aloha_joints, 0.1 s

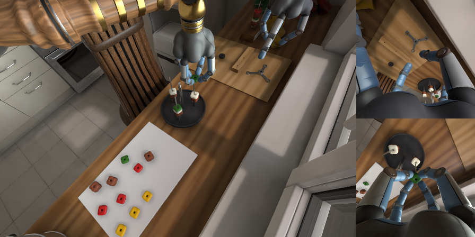R joints 28 68 -100 104 66 -86 62, 587 1 204, 0 0 -100, 96 29 0, 26, tips 0 -22 178, 23 0 178, 0 24 178, -23 0 178. L joints 57 83 -111 95 80 -69 -127, 675 367 198, 0 0 -100, 98 20 0, 36, tips 0 28 179, 146 0 157, 0 -28 179, -146 0 157. Torso joints 527. Camera 904 -294 637, -44 26 -86, 66 74 -11
[0.995, 1.448, -1.944, 1.667, 1.397, -1.208, -2.214, 0.19, 0.000, 0.028, 0.179, 0.146, 0.000, 0.157, 0.000, -0.028, 0.179, -0.146, 0.000, 0.157, 0.483, 1.187, -1.738, 1.813, 1.154, -1.508, 1.081, 0.13, 0.000, -0.022, 0.178, 0.023, 0.000, 0.178, 0.000, 0.024, 0.178, -0.023, 0.000, 0.178, 0.527]

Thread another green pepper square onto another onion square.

[0.995, 1.448, -1.944, 1.666, 1.397, -1.208, -2.214, 0.18, 0.000, 0.028, 0.179, 0.146, 0.000, 0.157, 0.000, -0.028, 0.179, -0.146, 0.000, 0.157, 0.481, 1.182, -1.742, 1.817, 1.147, -1.508, 1.089, 0.06, 0.000, -0.016, 0.174, 0.014, 0.000, 0.173, 0.000, 0.014, 0.173, -0.014, 0.000, 0.173, 0.527]
